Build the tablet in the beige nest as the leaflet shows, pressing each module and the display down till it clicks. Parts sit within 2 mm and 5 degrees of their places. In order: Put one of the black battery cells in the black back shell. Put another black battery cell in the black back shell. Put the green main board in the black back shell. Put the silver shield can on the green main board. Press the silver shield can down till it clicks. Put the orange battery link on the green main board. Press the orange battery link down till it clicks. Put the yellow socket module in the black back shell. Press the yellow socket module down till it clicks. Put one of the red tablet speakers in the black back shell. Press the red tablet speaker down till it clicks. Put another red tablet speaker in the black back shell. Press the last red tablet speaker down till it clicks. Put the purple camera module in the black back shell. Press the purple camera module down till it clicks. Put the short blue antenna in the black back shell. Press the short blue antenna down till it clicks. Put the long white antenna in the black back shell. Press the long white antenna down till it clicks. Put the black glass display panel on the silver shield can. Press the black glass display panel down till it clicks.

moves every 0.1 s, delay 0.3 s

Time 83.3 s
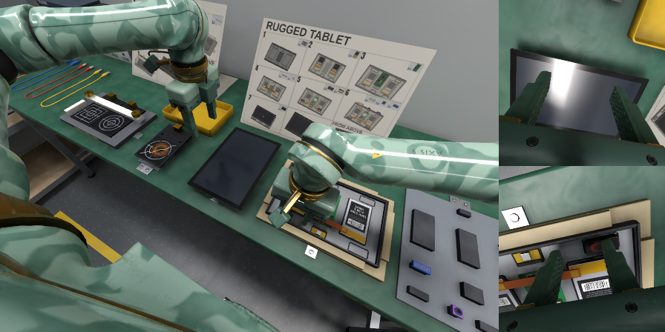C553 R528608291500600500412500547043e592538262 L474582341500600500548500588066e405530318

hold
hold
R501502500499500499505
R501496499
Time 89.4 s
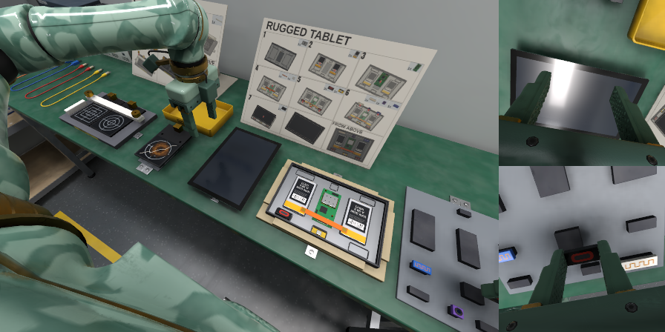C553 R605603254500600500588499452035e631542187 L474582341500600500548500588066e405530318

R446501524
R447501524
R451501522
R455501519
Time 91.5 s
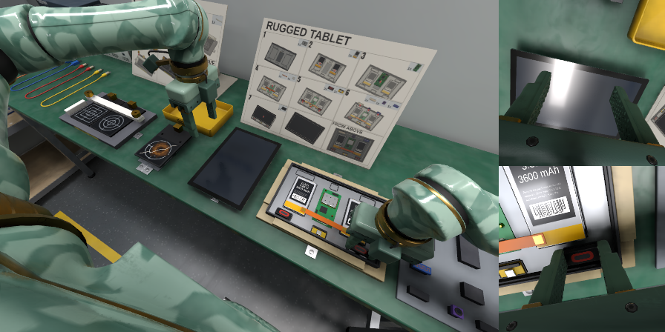C553 R560610274500600500588500453035e619556232 L474582341500600500548500588066e405530318

hold
R500499499500500500510
R500498499500500500508
R500495500
R498493501
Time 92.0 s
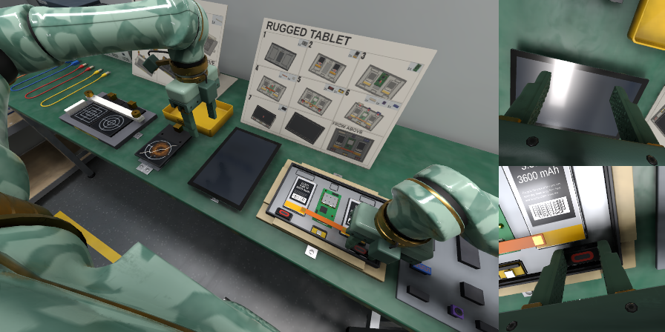C553 R560610274500600500588500453045e619556232 L474582341500600500548500588066e405530318

R490494504
R484498507
R486501507
R492503504
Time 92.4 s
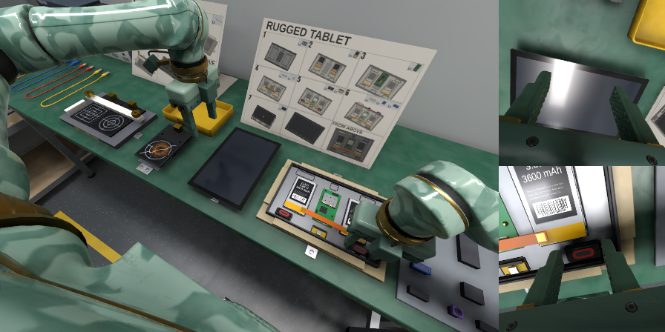C553 R559608274500600500588500453043e619555233 L474582341500600500548500588066e405530318

R497506501
R499509500
R500509499
hold
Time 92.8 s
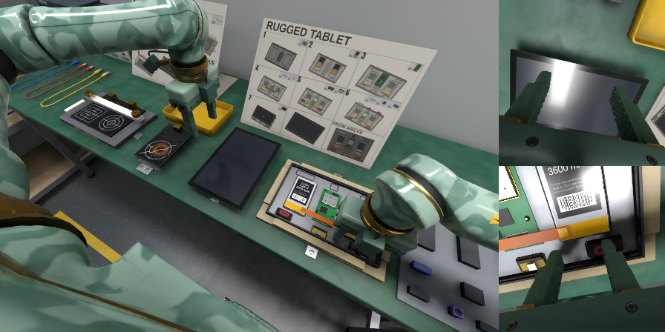C553 R555608277500600499588499453043e615556238 L474582341500600500548500588066e405530318

hold
hold
R500502500501500501485
R500497499
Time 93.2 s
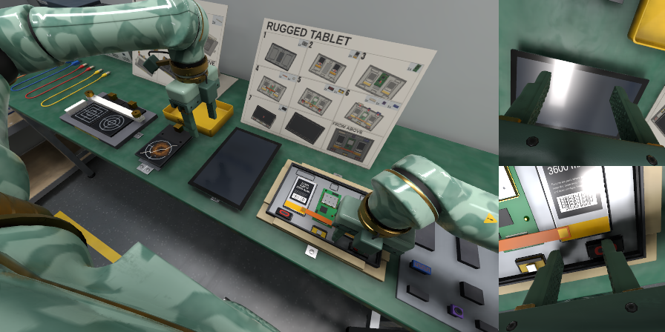C553 R555609277502600499588498453043e615556239 L474583341500600500548500588066e405530318

R500490499
R504484496
R514484489
R524487481
R535493472
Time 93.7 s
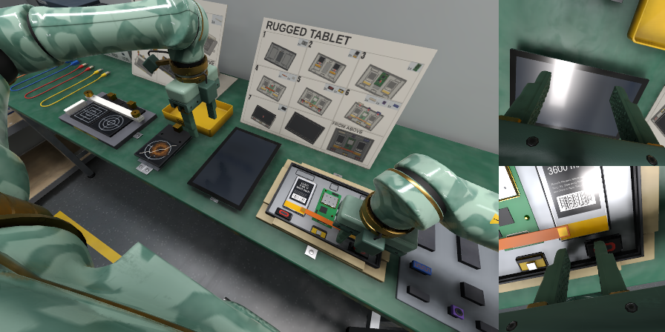C553 R555607276501600500588499453028e615555238 L474582341500600500548500588066e405530318

R543497465
R548499462
R548500462
R545500464
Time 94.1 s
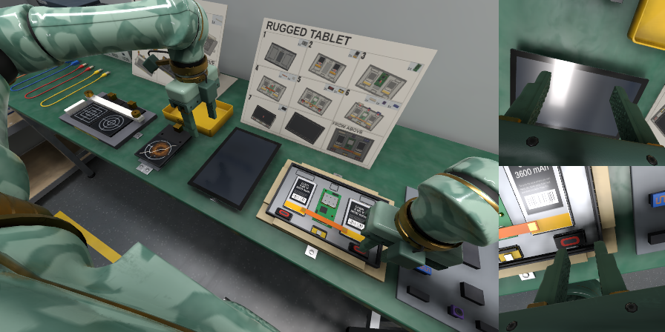C553 R567602267500600500588500452028e627549219 L474582341500600500548500588066e405530318

R540500468
R529500477
R517500485
R508500493
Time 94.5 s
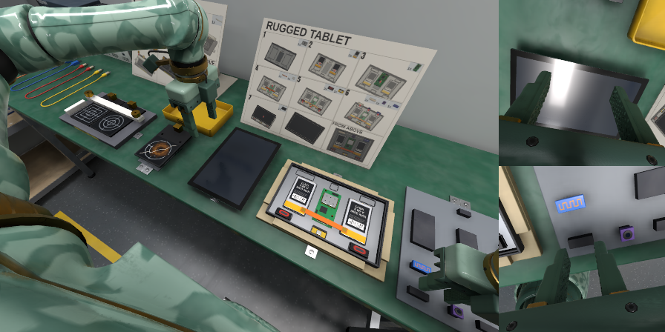C553 R587601251500600500588500452028e631544190 L474582341500600500548500588066e405530318

hold
hold
hold
R500504501
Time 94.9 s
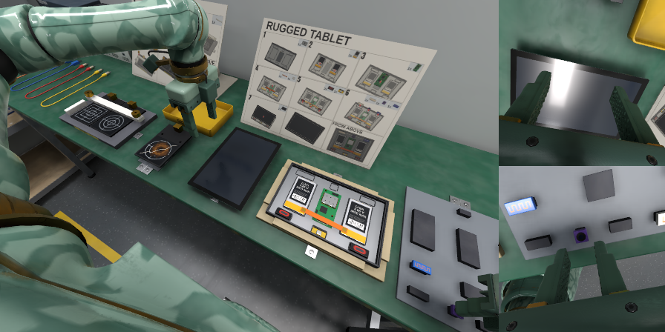C553 R594602246500600500588500452028e631542183 L474582341500600500548500588066e405530318

R501509502
R501512503
R501513503
R501512501
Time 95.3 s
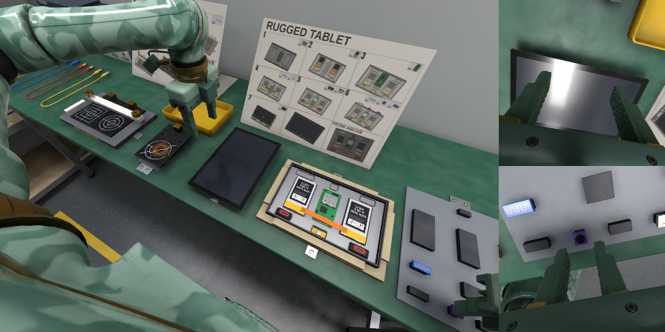C553 R594604246500600500588500452028e631543184 L474582341500600500548500588066e405530318

R500509500
R500506500
R500503500
hold
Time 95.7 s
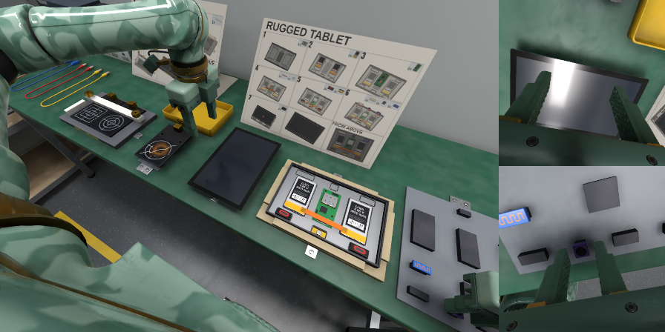C553 R595608247500600500588500452028e631545185 L474582341500600500548500588066e405530318

hold
R500500499500500500472
hold
hold
R500499500
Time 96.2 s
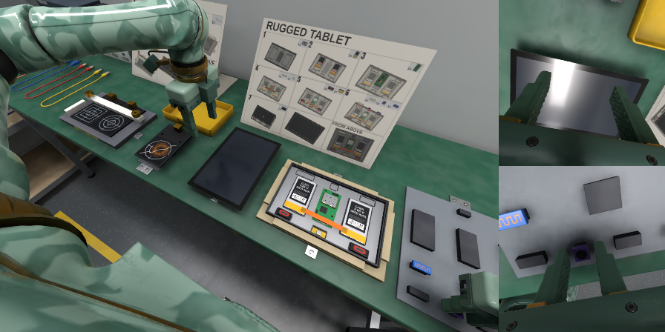C553 R595610247500600500588500452028e631545185 L474582341500600500548500588066e405530318

hold
R500495500
R499491500
R498488501
R497486504
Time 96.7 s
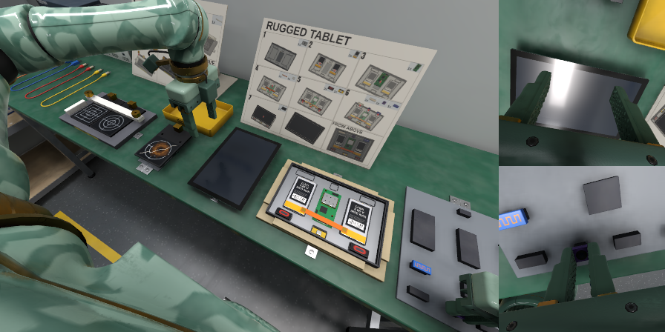C553 R595609247500600500588500452015e631545185 L474582341500600500548500588066e405530318

R491488514
R485492526
R478496538
R473498547
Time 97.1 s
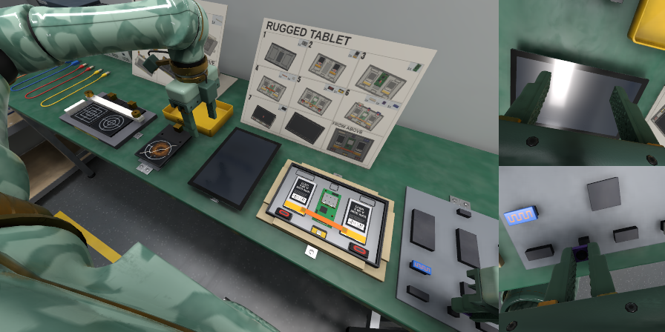C553 R594604249500600500588500452015e631544186 L474582341500600500548500588066e405530318

R470499550
R469499551
R469500551
R469500552
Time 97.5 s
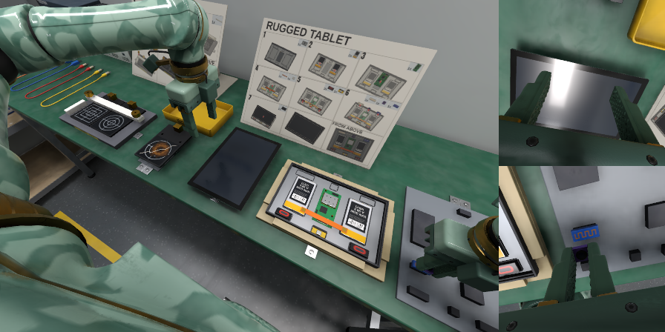C553 R582603269500600499588499452015e628549214 L474582341500600500548500588066e405530318

R470500551
R471501550
R472502548
R475502543
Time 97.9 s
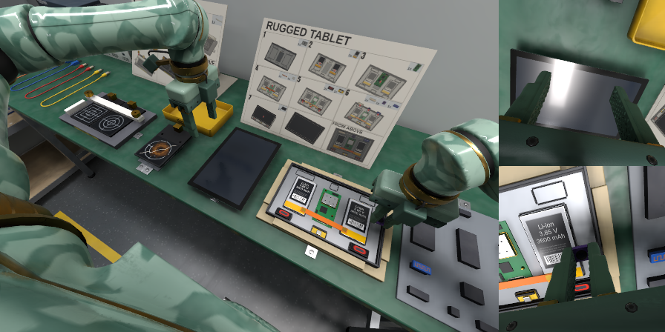C553 R569603292501600499588499452015e617550238 L474582341500600500548500588066e405530318

R482501531
R490500518
R496500508
R499500502
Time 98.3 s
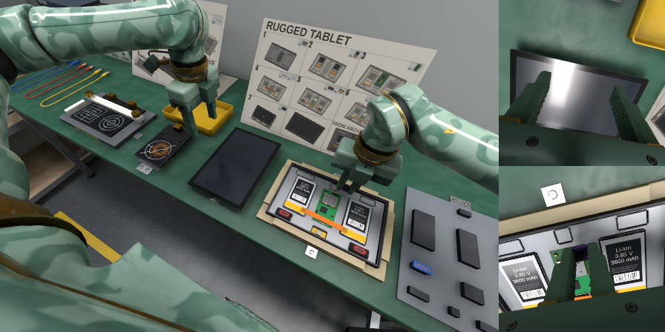C553 R559604308501600499588499452015e605549251 L474582341500600500548500588066e405530318

hold
hold
R501504500
R501509501499500501500
R501511501
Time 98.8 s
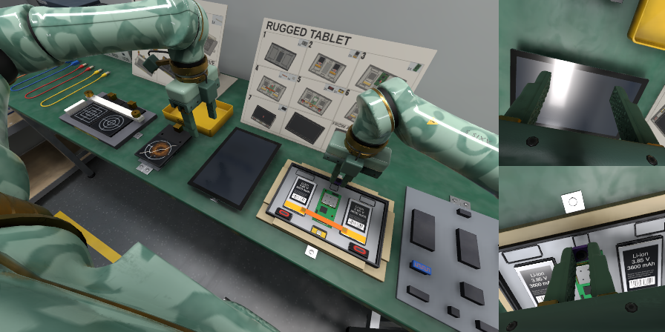C553 R557604312501600500588499452015e601549255 L474582341500600500548500588066e405530318

R500510500
R500508499
R500505499
R500503500
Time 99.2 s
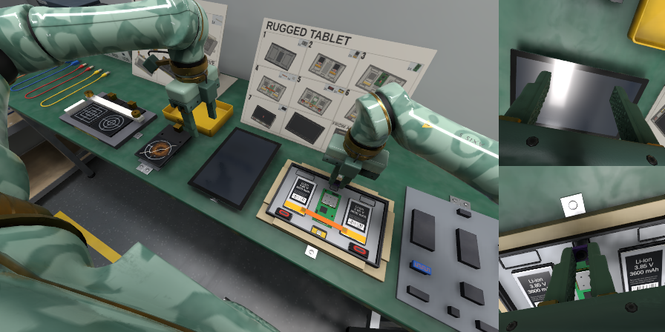C553 R557607312500600499588500452015e600551255 L474582341500600500548500588066e405530318

hold
R500500499
hold
hold
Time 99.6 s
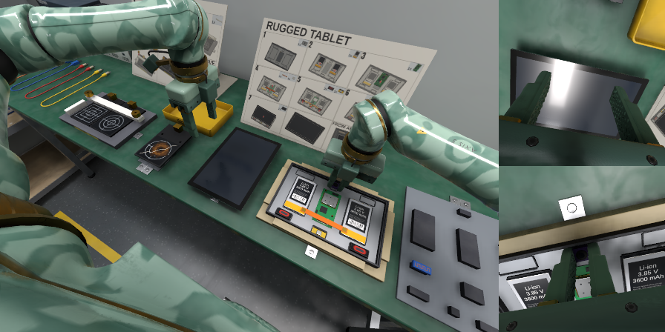C553 R557610312500600499588500452015e600553255 L474582341500600500548500588066e405530318

hold
R500499500500500500510
R500498500500500500508
R500495500
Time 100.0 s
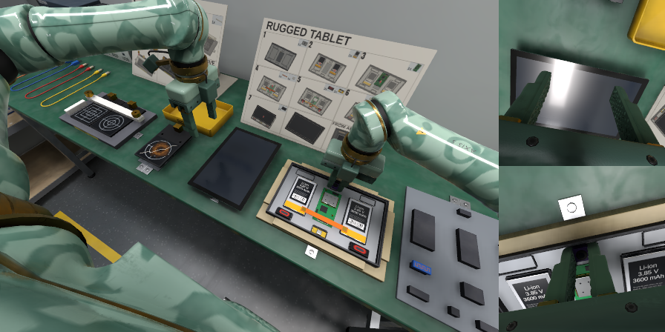C553 R557610312500600499588500453015e600553255 L474582341500600500548500588066e405530318

R500492499
R505494496
R509498494
R508500495
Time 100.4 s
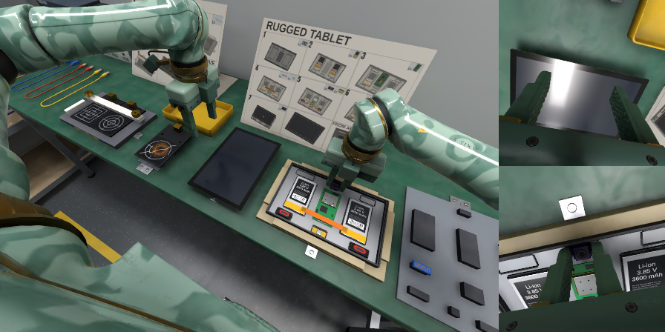C553 R557609312500600499588500452023e600552255 L474582341500600500548500588066e405530318

R505502497
R502507499
R500509500
R500509499
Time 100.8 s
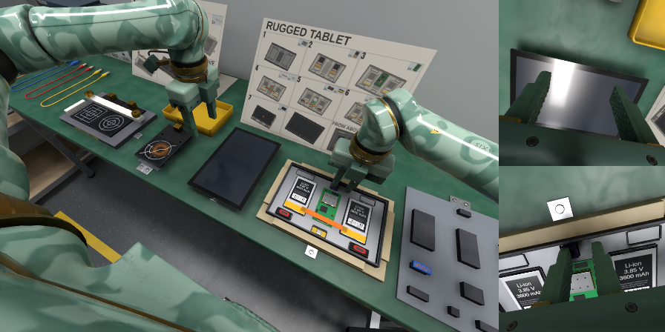C553 R560608311500600499588500452023e603552253 L474582341500600500548500588066e405530318

hold
hold
hold
R500502499499500499522
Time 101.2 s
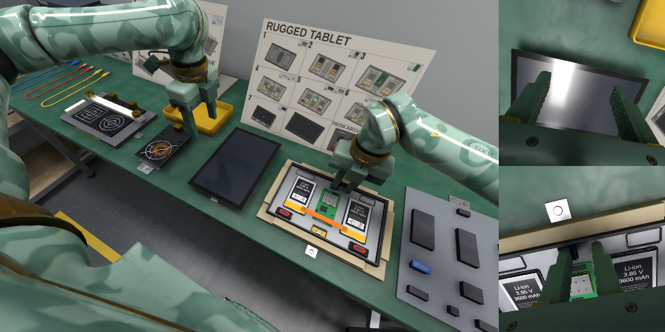C553 R561609311499600500588500453023e603552253 L474583341500600500548500588066e405530318

R500497499
R501490498
R503483494
R509482483
R517486471
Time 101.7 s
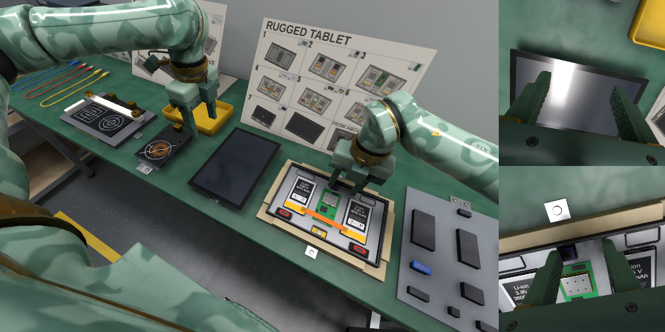C553 R560608310500600499588500453045e603552252 L474582341500600500548500588066e405530318

R525492458
R530497447500501500500
R532500442
R532500442500500500500
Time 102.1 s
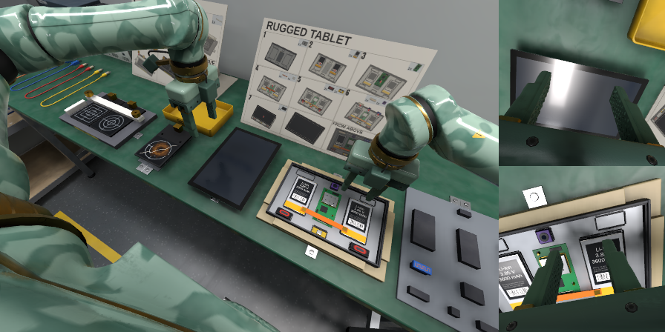C553 R566602301500600499588500453045e610548247 L474582341500600500548500588066e405530318

R530500446
R527500451
R520500464
R512501478
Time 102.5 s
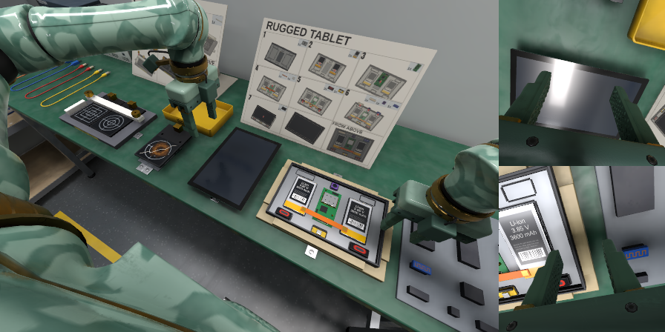C553 R581601274500600501588500452045e627547218 L474582341500600500548500588066e405530318

R506501490
R502500496
hold
hold
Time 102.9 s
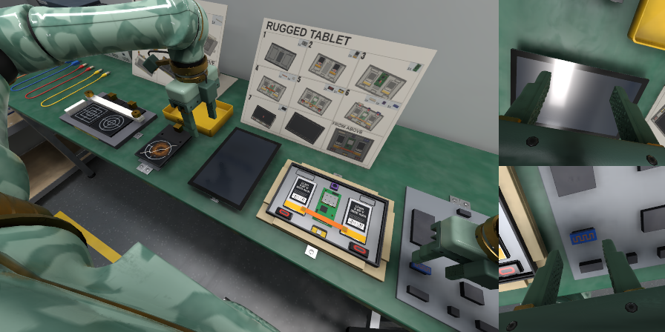C553 R587602264500600500588500452045e630546206 L474582341500600500548500588066e405530318

hold
R500504501
R501509503
R501512503
R501513502
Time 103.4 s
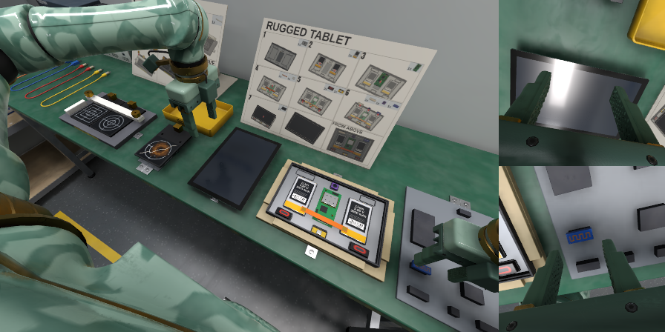C553 R587602264500600500588500452045e631546205 L474582341500600500548500588066e405530318

R501512501
R501509500
R500506500
R500503500
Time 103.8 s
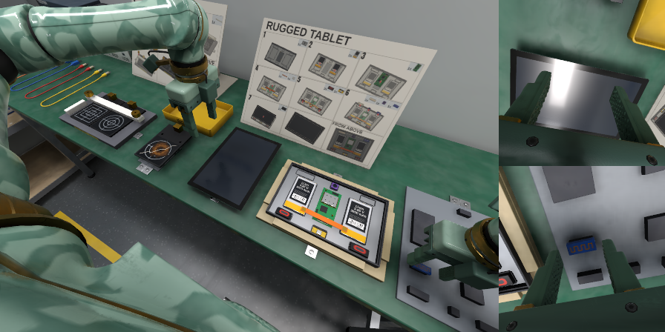C553 R588608265500600500588500452045e630549206 L474582341500600500548500588066e405530318

hold
R500500499
hold
hold
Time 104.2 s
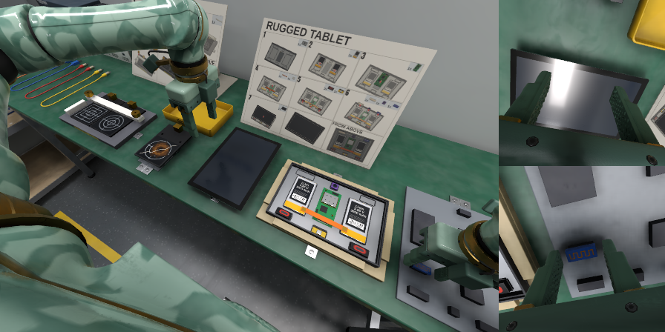C553 R588610265500600500588500452045e630549206 L474582341500600500548500588066e405530318

R499499500500500500460
R499499500500500500460
R500500500500500500469
hold
R500499499
R500495499
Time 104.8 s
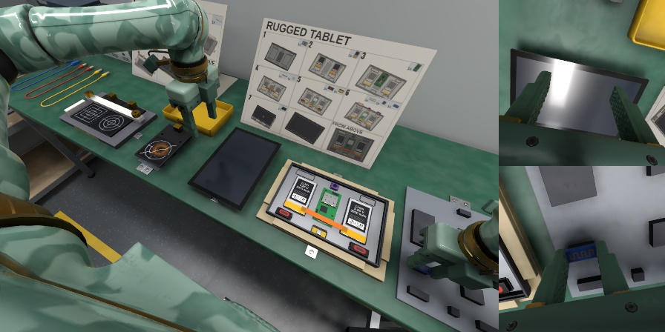C553 R588610265500600500588500452031e630549206 L474582341500600500548500588066e405530318

R500491500
R499488502
R497486505
R493488517
R489492531
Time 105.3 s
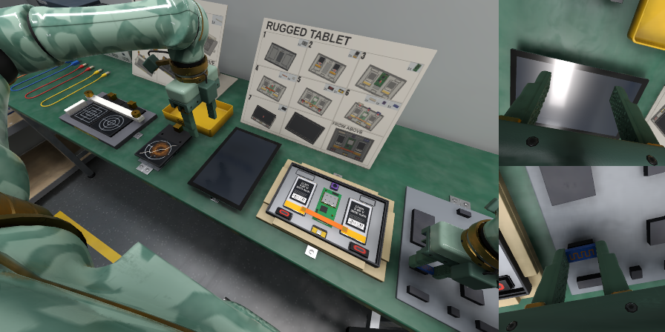C553 R588608265500600500588500452031e630549206 L474582341500600500548500588066e405530318

R484497546
R481500556
R480501557
R481501552
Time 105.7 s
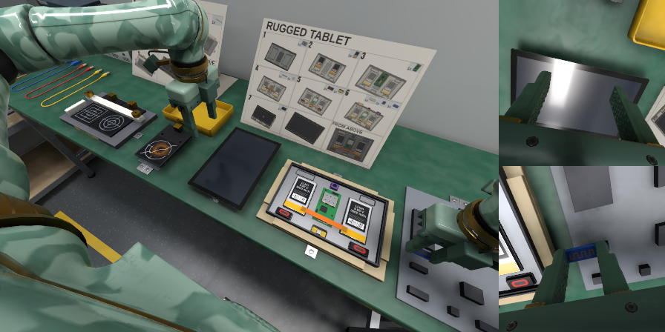C553 R585603273500600499588500452031e628547215 L474582341500600500548500588066e405530318

R486501538
R492501523
R497500510
hold
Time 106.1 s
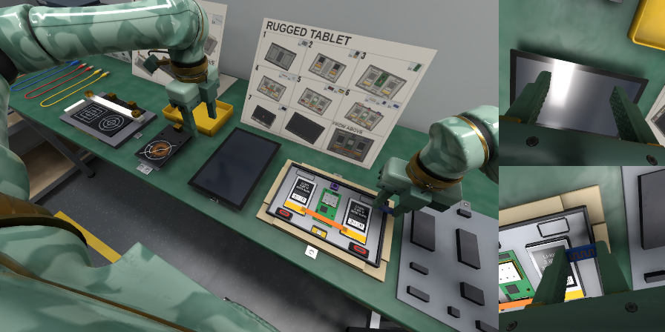C553 R576604298500600499588499452031e616548240 L474582341500600500548500588066e405530318

hold
hold
R500504500
R500509499
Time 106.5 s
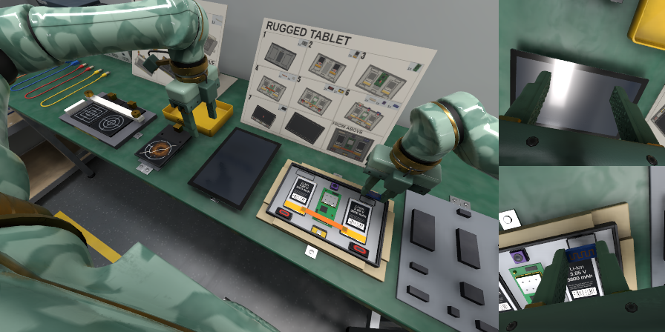C553 R575604303500600500588500452031e614548242 L474582341500600500548500588066e405530318

R500511499499501500500
R500510499
R499508500
R500505500
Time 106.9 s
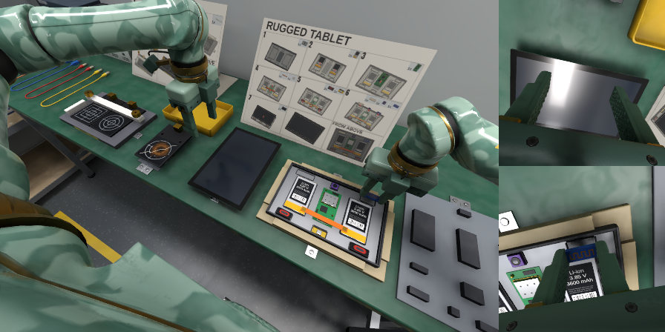C553 R575607302500600499587499452031e614550242 L474582341500600500548500588066e405530318

R500502499
R500501499
hold
hold
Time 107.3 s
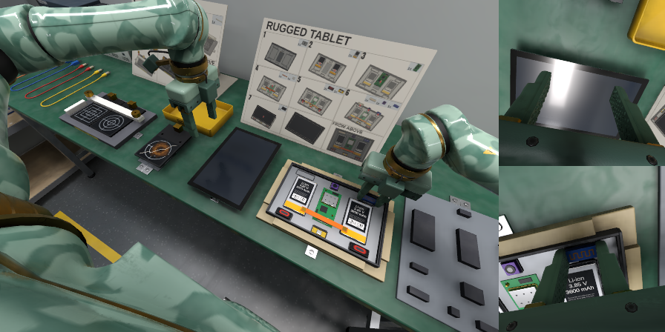C553 R575610302500600499587499451031e614551242 L474582341500600500548500588066e405530318

hold
R500499500500500500510
R500498500500500500508
R500495500
R498493500
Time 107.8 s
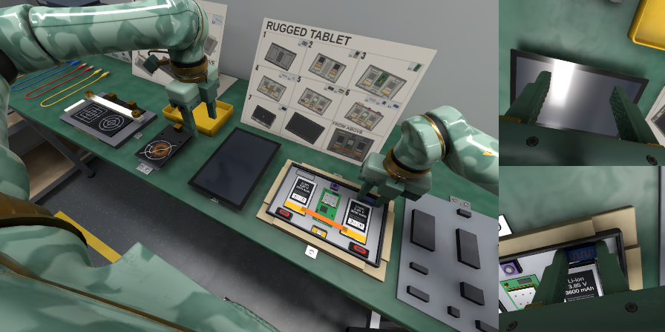C553 R575610302500600499587499451031e614551242 L474582341500600500548500588066e405530318

R492494504
R486497507
R487500506
R492503503
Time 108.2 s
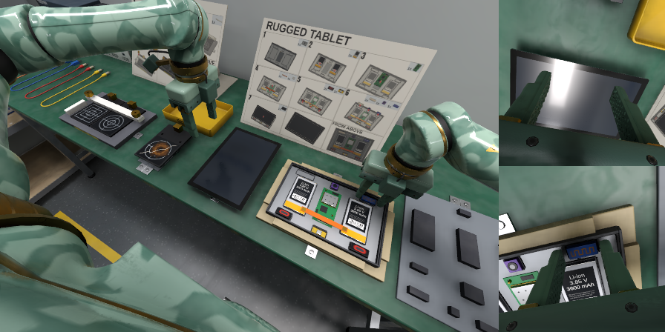C553 R574608303500600499587499451039e613550243 L474582341500600500548500588066e405530318

R497507501
R499509500
R500508500
hold
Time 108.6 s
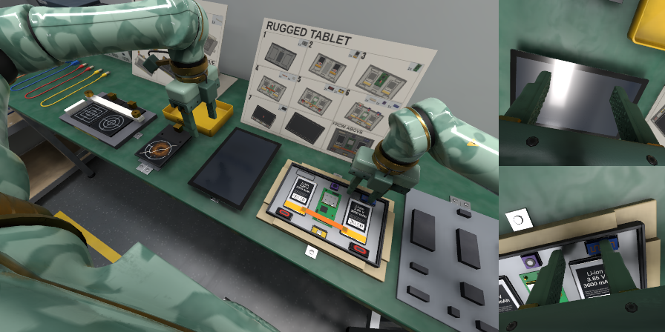C553 R570609305500600499587499451039e611551246 L474582341500600500548500588066e405530318

R500507500
hold
R500506500501499501519
R500502500
R502497499
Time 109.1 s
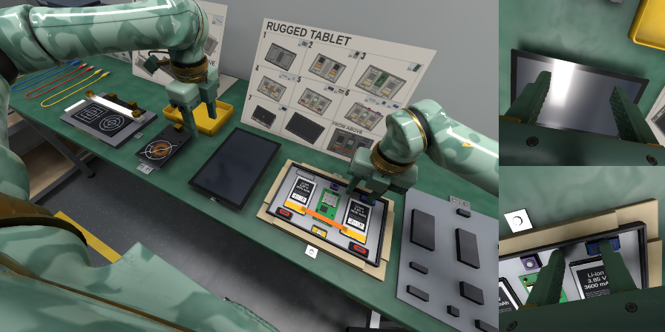C553 R570609306501600499587498451039e610551247 L474583341500600500548500588066e405530318

R504489497
R504482494
R508483485
R516486475
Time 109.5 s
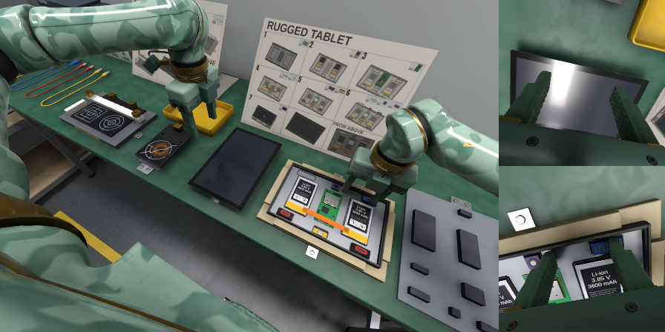C553 R570608305501600499588499452058e611550246 L474582341500600500548500588066e405530318

R525492464
R531497454
R533500450
R533500449
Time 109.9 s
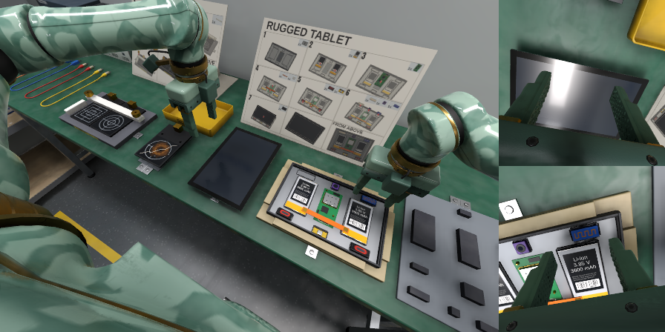C553 R575601297500600500588500452058e619546236 L474582341500600500548500588066e405530318

R533500450
R533501450
R533501450
R533500450
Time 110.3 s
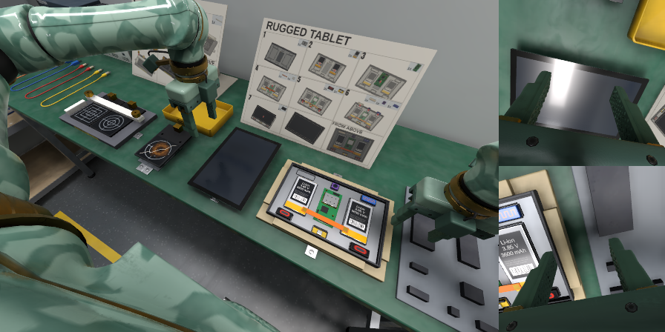C553 R588601279500600500588500452058e628545218 L474582341500600500548500588066e405530318

R533500450500500500500
R533500449
R530500453
R527500459
